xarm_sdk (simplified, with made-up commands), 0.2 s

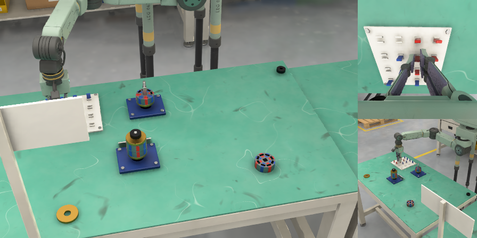R 576 -501 45, 0 0 -100, 0 -100 0, 12. Base. Camera 1831 -388 1088, -73 16 -67, 21 98 0
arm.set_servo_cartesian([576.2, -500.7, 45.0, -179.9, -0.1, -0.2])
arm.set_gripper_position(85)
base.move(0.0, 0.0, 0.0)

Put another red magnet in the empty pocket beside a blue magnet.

arm.set_servo_cartesian([576.0, -492.4, 65.9, -179.9, -0.1, 2.8])
arm.set_gripper_position(50)
base.move(-0.2, 0.1, 0.0)
